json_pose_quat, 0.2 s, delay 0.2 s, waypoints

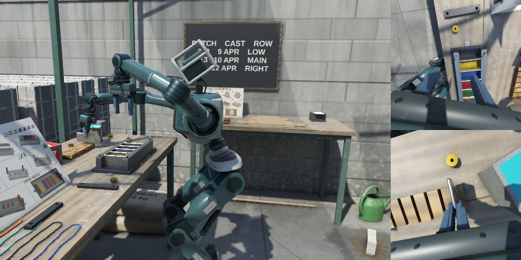R 645 -175 80, 20 -7 -98, -33 -95 0, 6. L 401 267 277, -1 0 -100, 79 -62 0, 64. Base. Camera 313 1560 475, -16 -96 -21, -99 16 2
{"right": {"position": [0.645, -0.175, 0.080], "rotation": [0.018, 0.981, -0.164, 0.105], "gripper": 0.006}, "left": {"position": [0.401, 0.267, 0.277], "rotation": [0.001, 0.900, 0.436, -0.003], "gripper": 0.064}, "base": [0.000, 0.000, 0.000]}

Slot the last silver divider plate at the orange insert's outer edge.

{"right": {"position": [0.639, -0.173, 0.119], "gripper": 0.001}, "left": {"position": [0.402, 0.267, 0.277], "rotation": [0.000, 0.897, 0.442, -0.003]}}
